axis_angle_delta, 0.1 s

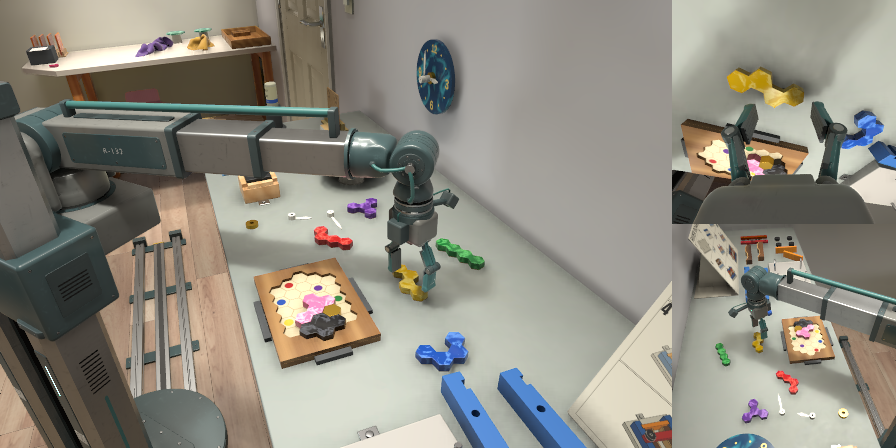R 221 -703 962, 0 0 -100, -32 -95 0, 69. Base. Camera -442 -978 1497, 72 47 -51, 52 -85 -5

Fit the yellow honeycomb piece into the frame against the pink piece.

position: 0.0 0.0 -0.3; rotation: -0.63 -0.61 0.48 0.1
base: 0.0 0.0 0.0
